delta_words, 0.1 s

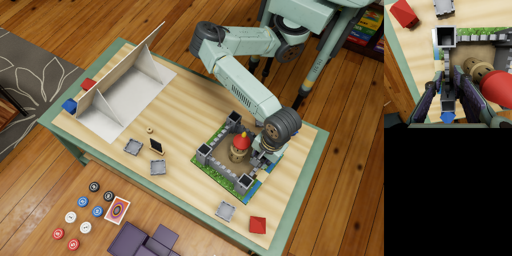R 219 859 344, -2 100 0, -74 -1 67, 25. Base. Camera 985, 0 88 48, 100 0 0

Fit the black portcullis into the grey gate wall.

R left 30 up 20 near 14 cw 7
